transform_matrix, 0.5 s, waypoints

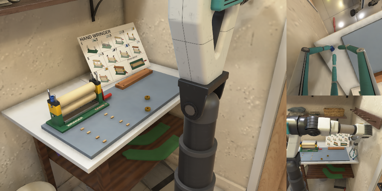R 376 -634 48, 1 4 -100, 81 59 3, 31, tips 0 -22 199, 19 11 200, -19 11 199. Base. Camera -306 624 706, 56 -67 -49, -77 -63 -3
matrix: -0.589 0.808 0.009 0.376 0.807 0.589 0.036 -0.634 0.024 0.028 -0.999 0.048; gripper: 0.031; thumb: 0.000 -0.022 0.199; index: 0.019 0.011 0.200; middle: -0.019 0.011 0.199
base: 0.000 0.000 0.000

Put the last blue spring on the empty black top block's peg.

matrix: -0.232 0.973 0.000 0.375 0.973 0.232 0.002 -0.648 0.001 0.001 -1.000 0.043
